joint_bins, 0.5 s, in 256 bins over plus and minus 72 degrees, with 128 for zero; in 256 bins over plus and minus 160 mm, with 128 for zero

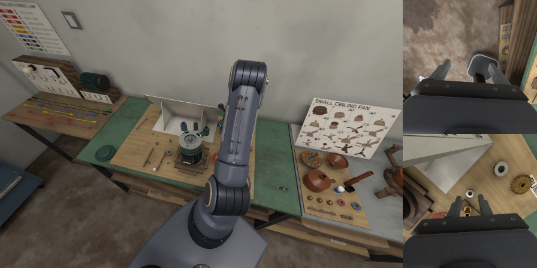R joints 43 32 -19 97 14 28 -60, 327 -573 84, 17 -3 -99, -18 -98 0, 40. L joints -34 32 -77 86 16 74 -26, 436 399 324, 0 -1 -100, 26 -96 1, 92. Torso joints 564. Base. Head -46 52. Camera 25 -56 792, 43 -45 -78, -72 -69 0

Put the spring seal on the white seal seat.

130 132 130 127 129 125 127 92 128 128 128 128 128 128 128 214 128 128 128 128 128 128
